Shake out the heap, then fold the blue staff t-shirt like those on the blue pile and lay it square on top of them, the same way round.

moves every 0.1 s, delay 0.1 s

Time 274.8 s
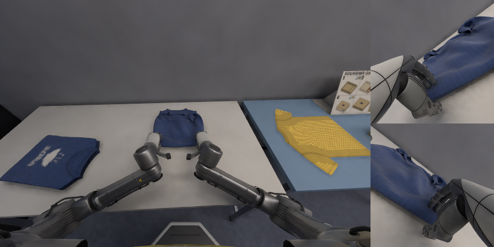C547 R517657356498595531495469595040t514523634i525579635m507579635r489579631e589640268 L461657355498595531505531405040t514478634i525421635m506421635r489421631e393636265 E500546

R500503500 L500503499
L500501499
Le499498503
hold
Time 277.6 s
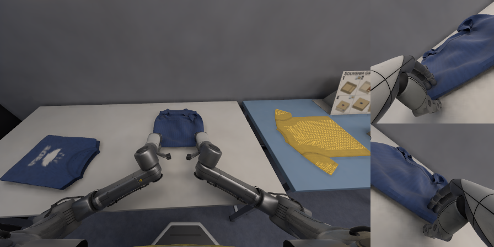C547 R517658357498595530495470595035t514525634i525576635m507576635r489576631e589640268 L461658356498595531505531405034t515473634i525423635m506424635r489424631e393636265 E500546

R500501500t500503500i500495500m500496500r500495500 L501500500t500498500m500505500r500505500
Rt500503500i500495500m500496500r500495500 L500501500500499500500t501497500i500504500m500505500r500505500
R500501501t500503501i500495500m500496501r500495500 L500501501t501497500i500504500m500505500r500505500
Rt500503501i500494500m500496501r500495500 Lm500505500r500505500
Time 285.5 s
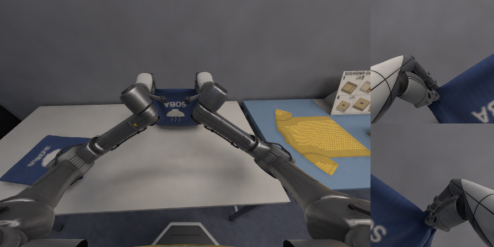C548 R515587391496579562495438578000t517541635i526555636m506559637r489552632e581614307 L459587390497578562505562422000t517457634i525442636m507440636r488448632e396611303 E500546

R501475497504500501500t506541478 L500475497504500500500t505461479
R501477495504500500500t506541478 L501476496503500501500t505461479
R501477495503501500500t506541478e500489509 L501477496503500501500t505461479
R501478495503500500500t506541478 L501478495503500500500t505461479
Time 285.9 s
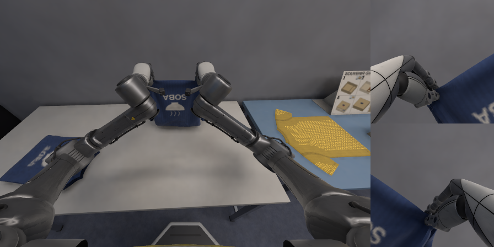C548 R515576391496575566496433574000t517541635i526555636m506559637r489552632e580610310 L459576390496575566505567425000t517457634i525442636m507440636r488448632e397606307 E500546

R500477496503500500500t506541478 L501477495503500500500t505461479i495525488
R501477496503500500500t506541478 L500477495503500500500t505461479e500488508
R501477495503500500500t506541478 L500477495503500501500t505461479
R501484496t506541478 L500484496t505461479
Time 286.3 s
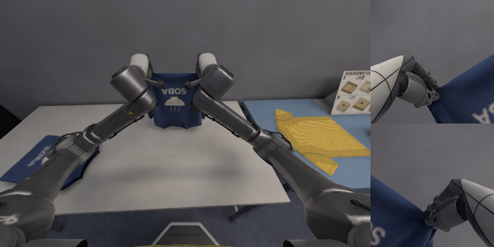C548 R515566390496572569496431572000t517541635i526555636m506559637r489552632e580606314 L459566389496572569504569428000t517457634i525442636m507440636r488448632e397602310 E500546

Rt506541478 L501493498501500500500t505461479
R500499499501500500500t506541478 Lt505461479
Rt506541478 Lt505461479
Rt506541478 Lt505461479
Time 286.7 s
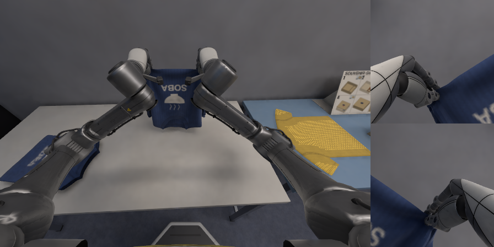C548 R515562389496571571496429571000t517541635i526555636m506559637r489552632e580604315 L459562388496571571504571429000t517457634i526442636m507440636r488448632e397600312 E500546

R501498498t506541478 Lt505461479
Rt506541478 Lt505461479
R501498498t506541478 L501498498t505461479
R501498498t506541478 Lt505461479
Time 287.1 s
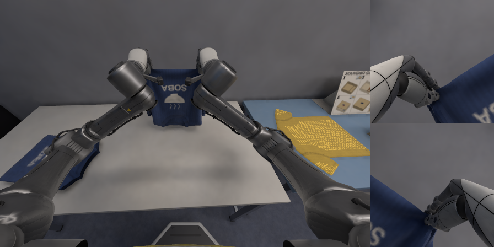C548 R515562389496570571496429570000t517541635i526555636m506559637r489552632e580604315 L459563388496571571504571429000t517457634i526442636m507440636r488448632e397600311 E500546

Rt506541478 Lt505461479
Rt506541478 Lt505461479
Rt506541478 Lt505461479
Rt506541478 Lt505461479
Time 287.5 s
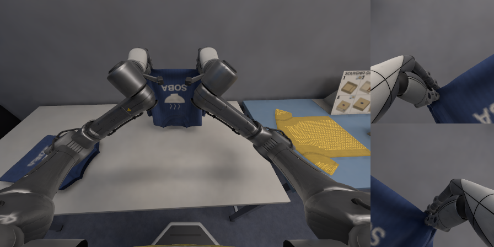C548 R515562389496570571496429570000t517541635i526555636m506559637r489552632e580604315 L459562388496571571504571429000t517457634i526442636m507440636r488448632e397600312 E500546

Rt506541478 Lt505461479
Rt506541478 Lt505461479
Rt506541478 Lt505461479
Rt506541478 Lt505461479
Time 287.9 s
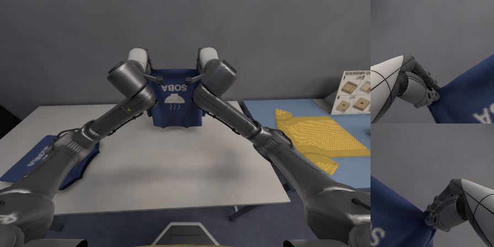C548 R515562389496570571496429570000t517541635i526555636m506559637r489552632e580604315 L459562388496571571504571429000t517457634i526442636m507440636r488448632e397600312 E500546

Rt506541478 Lt505461479
Rt506541478 Lt505461479
Rt506541478 Lt505461479
R501498500t506541478 L500498500t505461479
R500498510t506541478 L500497509t505461479
R499497521t506541478 L499497520t505461479
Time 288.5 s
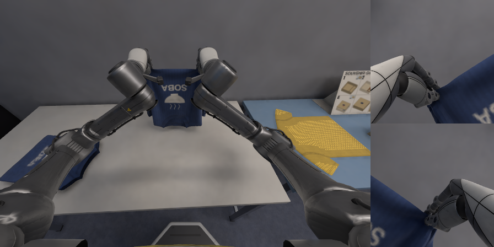C548 R515562389496570571496429570000t517541635i526555636m506559637r489552632e580604315 L459562388496571571504571429000t517457634i526442636m507440636r488448632e397600312 E500546

R498497527t506541478e497491506 L499497526t505461479
R498497528500500501500t506541478e497489507 L498496526t505461479
R498496527t506541478 L498495525t505461479
R499496527t506541478 L498496526501500500500t505461479
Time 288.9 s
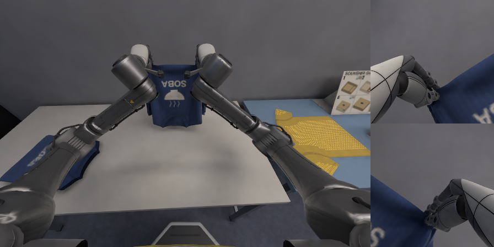C548 R514562400496571570496430571000t517541635i526555636m506559637r489552632e578600317 L458562398496571570504570429000t517457634i526442636m507440636r488448632e399597314 E500546

R498497530t506541478 L499497530t505461479e505491507
R498500534t506541478 L498499534502500500500t505461479e506492507
R498501536502500500500t506541478 L497501536t505461479e507493507
R498501537t506541478 L498501537502500500500t505461479e510493508
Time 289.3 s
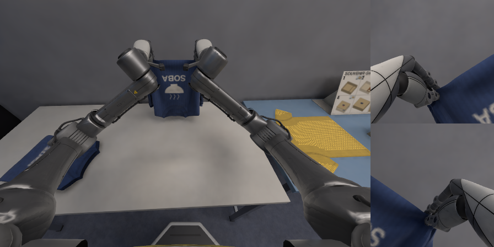C548 R513561413496571570496430571000t517541635i526555636m506559637r489552632e575596321 L457561412496571571504571430000t517457634i526442636m507440636r488448632e401594317 E500546

R498501537502500501500t506541478 L498500537t505461479e511492509
R498501536502499501500t506541478 L498500536503500500500t505461479e513492509
R498501536503499501500t506541478 L498501536t505461479e514491510
R498500534t506541478 L498501534t505461479
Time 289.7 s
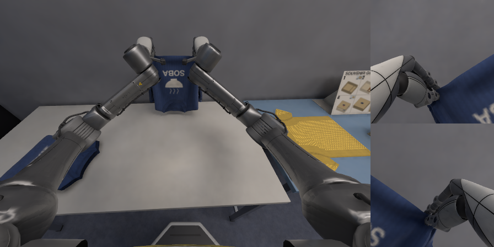C548 R512562430496570571496429570000t517541635i526555636m506559637r489552632e571591324 L456562428495569572504572431000t517457634i526442636m507440636r488448632e405590320 E500546

R499503526t506541478 L499503526502501500500t505461479
R499505518t506541478 L499504518t505461479
R499506513t506541478 L499505513t505461479
R500506512t506541478 L500505512t505461479
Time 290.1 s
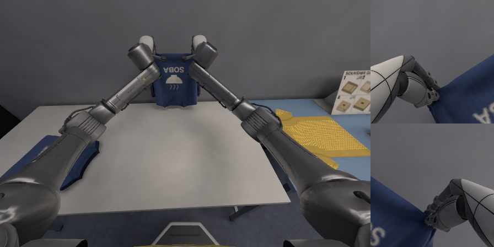C548 R512564442495569572496428569000t517541635i526555636m506559637r489552632e565587326 L456564440496568573504573432000t517457634i526442636m507440636r488448632e410587323 E500546

R500506513t506541478 L500506513t505461479
R500507512t506541478 L500507513t505461479
R500509506t506541478 L500509507t505461479
R501512499t506541478 L500512499t505461479
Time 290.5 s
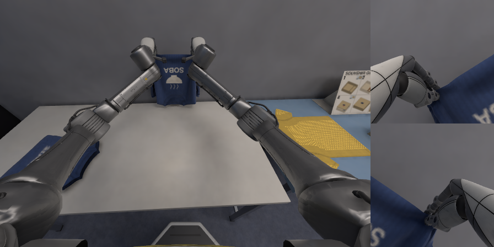C548 R511567448495569573496427569000t517541635i526555636m506559637r489552632e562585327 L455567446496568573504573432000t517457634i526442636m507440636r488448632e413587324 E500546

R501513496t506541478 L500513496t505461479
R500512494t506541478e500507497 L501513494t505461479
R501514488t506541478e505511495 L501514488499500500500t505461479
R502515480498500500500t506541478e509515493 L502515480498500500500t505461479
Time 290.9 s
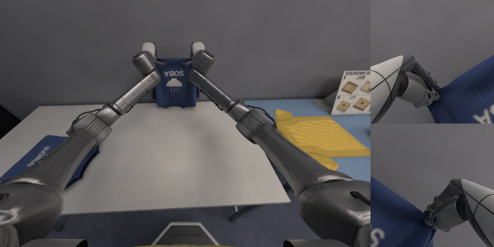C548 R511573448495568573496427568000t517541635i526555636m506559637r489552632e562589325 L455573446496568573504573432000t517457634i526442636m507440636r488448632e414590323 E500546

R502515475t506541478e510517492 L502514476498500500500t505461479
R502514475498500499500t506541478 L502514475498500500500t505461479
R503515475497500500500t506541478 L502515475497500500500t505461479m499513493e491512490
R503516476497500500500t506541478 L503516476497500500500t505461479e491512490
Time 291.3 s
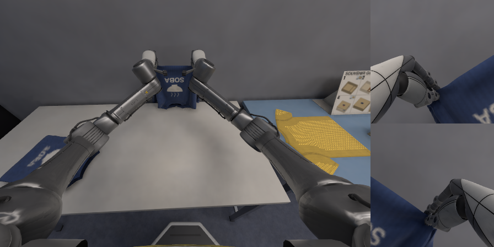C548 R512580439495570571496429570000t517541635i526555636m506559637r489552632e567596322 L456580437496570572504572430000t517457634i526442636m507440636r488448632e410597318 E500546

R502518476497500500500t506541478 L503518476497500500500t505461479e493513490
R502521475496500499500t506541478 L502521475496500500500t505461479
R502522474496500499500t506541478 L502522474496500500500t505461479
R502523474495500500500t506541478 L502522474496500500500t505461479
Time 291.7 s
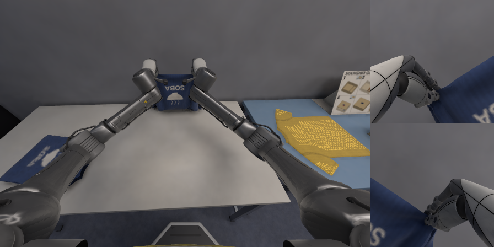C548 R512588429496573568496432573000t517541635i526555636m506559637r489552632e571604317 L457588427496573568504568427000t517457634i526442636m508440636r488448632e405603313 E500546

R502523474495500500500t506541478 L502523474495500500500t505461479
R502523474496500500500t506541478 L502523475495500500500t505461479
R502523474496500499500t506541478e507514487 L503523475495500499500t505461479e495512487
R502523475495500499500t506541478e507512488 L503523475496500499500t505461479e495512487
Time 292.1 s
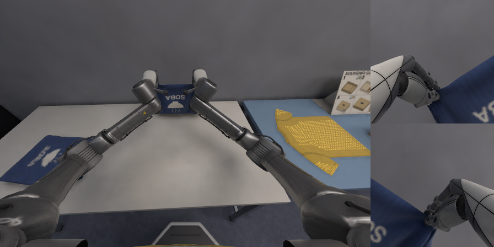C548 R513598418496577563496436577000t517541635i526555636m506559637r489552632e574612310 L457598417496577564504564423000t517457634i526442636m508440636r488448632e403610307 E500546

R502522475495500500500t506541478e506513487 L502523474496500500500t505461479
R502523474496500500500t506541478e505515486 L502523474495500500500t505461479
R502522474496500500500t506541478e505514485 L502522475495500500500t505461479
R502522475496500500500t506541478e505513485 L502523475496500500500t505461479
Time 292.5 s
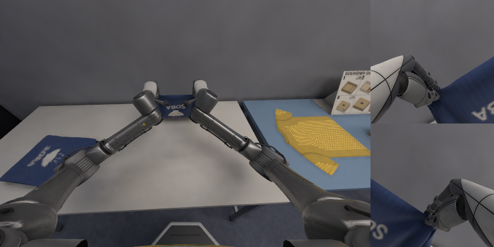C548 R514609408496581559495441581000t517541635i526555636m506559637r489552632e578619304 L458609406497581559505559419000t517457634i526442636m508440636r488448632e400616300 E500546

R502523475496500499500t506541478 L502523475496500500500t505461479
R502522476496500499500t506541478 L502521476496500500500t505461479
R501513484497500500500t506541478 L502513485497500500500t505461479
Rt506541478 L501504494t505461479
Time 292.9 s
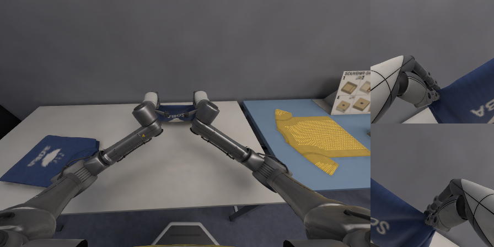C548 R514619397496584554495446584000t517541635i526555636m506559637r489552632e580625297 L458619396497584554505554416000t517457634i526442636m508440636r488448632e398622293 E500546

Rt506541478 Lt505461479
Rt506541478 Lt505461479
Rt506541478 Lt505461479
Rt506541478 Lt505461479
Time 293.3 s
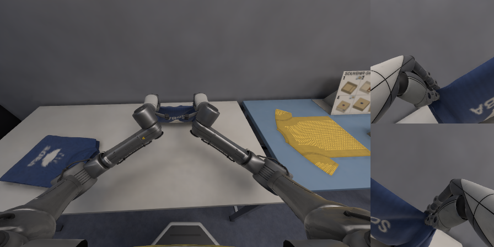C548 R514620396496585553495447585000t517541635i526555636m506559637r489552632e580626296 L459620395497585553505553416000t517457634i526442636m508440636r488448632e399623292 E500546

Rt506541478 Lt505461479
Rt506541478 Lt505461479
Rt506541478 Lt505461479
Rt506541478 Lt505461479
Rt506541478 Lt505461479
Rt506541478 Lt505461479
Rt506541478 Lt505461479
Rt506541478 Lt505461479
Rt506541478 Lt505461479
Rt506541478 Lt505461479
Rt506541478 Lt505461479
Rt506541478 Lt505461479
Rt506541478 Lt505461479
Rt506541478 Lt505461479
Rt506541478 Lt505461479
Rt506541478 Lt505461479
Rt506541478 Lt505461479
Rt506541478 Lt505461479
Rt506541478 Lt505461479
Rt506541478 Lt505461479
Rt506541478 Lt505461479
Rt506541478 Lt505461479
Rt506541478 Lt505461479
Rt506541478 Lt505461479
Rt506541478 Lt505461479
Rt506541478 Lt505461479
R501503494499500500500t506541478 L501503494499500500500t505461479
R502512485497500499500t506541478 L501511484497500500500t505461479
R503519477496500499500t506541478 L502518476496500500500t505461479
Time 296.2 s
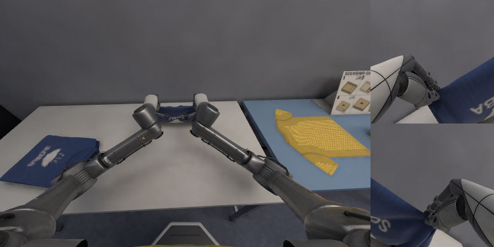C548 R514621395496585553495447585000t517541635i526555636m506559637r489552632e580626295 L459621394497585553505553415000t517457634i526442636m508440636r488448632e398623292 E500546

R503520474495501500500t506541478 L502520474495500500500t505461479e496509485
R502520474495501500500t506541478 L502521474495500500500t505461479e496508486
R502521475495500499500t506541478 L501521475495500500500t505461479
R502522475495500499500t506541478e507508485 L501521475495500500500t505461479
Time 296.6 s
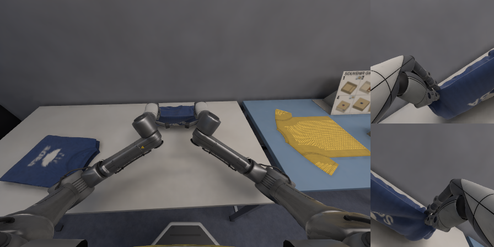C548 R515629385497588547496453588000t517541635i526555636m506559636r489552632e581631289 L459629384497588547505547412000t517457634i526442636m508441636r488448632e397627286 E500546

R503521475495500499500t506541478 L502521474495500500500t505461479
R503521474495500500500t506541478 L502521474495500500500t505461479
R502521474495500500500t506541478 L502521474495500500500t505461479
R502521474495500499500t506541478 L502521474494500499500t505461479
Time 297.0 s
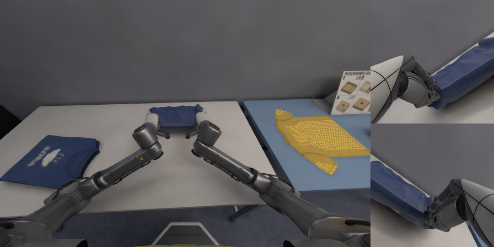C548 R516639375498591541495459591000t517541635i526555636m506559636r489552632e584635281 L459639373497591541505541409000t517457634i526442636m508441636r488448632e396631278 E500546

R502521475495500499500t506541478 L502521474494500499500t505461479e498506484
R502519476495500500500t506541478 L501520476495500500500t505461479e497505485
R502515479496500500500t506541478 L501516479t505461479e498505487
R502513482t506541478 L501513482498500500500t505461479e499505487
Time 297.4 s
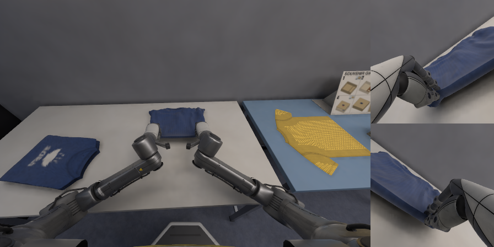C547 R517648364498594535495465594000t517541635i526555636m506559636r489552632e585639273 L460648363498594534506534406000t517457634i526443636m508441635r488448632e395635270 E500546

R502512483498500499500t506541478 L502511483498500500500t505461479e500504488
R501512483498500500500t506541478 L502511483498500500500t505461479e500504488
R502512482498500500500t506541478 L501512482498500500500t505461479e499504488
R501509485t506541478 L501510485498500500500t505461479
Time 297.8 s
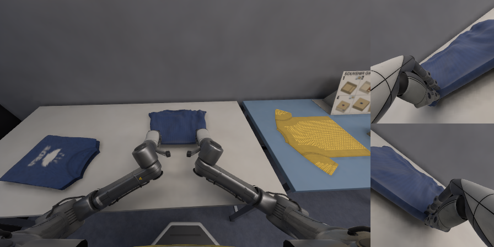C547 R517653357499595532495468595000t517541635i526555636m506559636r489552632e587641267 L460653355498595532506532405000t517457634i526443636m508441635r488448632e394637264 E500546

R501505492t506541478 L501504492t505461479
Rt506541478 Lt505461479
Rt506541478 Lt505461479
Rt506541478 Lt505461479
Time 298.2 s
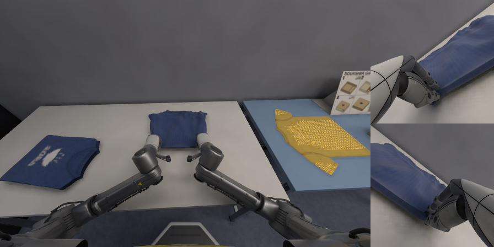C547 R517656354499595531495469595000t517541635i526555636m506559636r489552632e587642264 L461656352498595530506531405000t517457634i526443636m508441635r488448632e394637262 E500546

Rt506541478 Lt505461479
Rt506541478 Lt505461479
R499499500t506541478 Lt505461479
R499500500t506541478 Lt505461479
Rt506541478 Lt505461479
